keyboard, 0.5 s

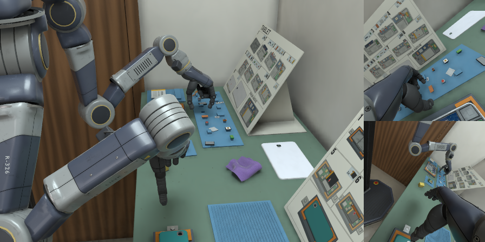R -51 444 629, -1 100 9, -5 -9 100, 96, tips 15 -12 123, 21 106 124, 4 106 125, -13 107 122, -28 104 102. L 53 503 1140, 0 100 -1, -100 -1 -8, 30, tips 15 -14 124, 15 -75 126, 6 -43 74, -10 -41 66, -22 -39 60. Base. Camera 559, -1 44 90, 100 3 0

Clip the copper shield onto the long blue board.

L> d5 r1 w4 x23 thumb 0 -10 0 index 0 11 0
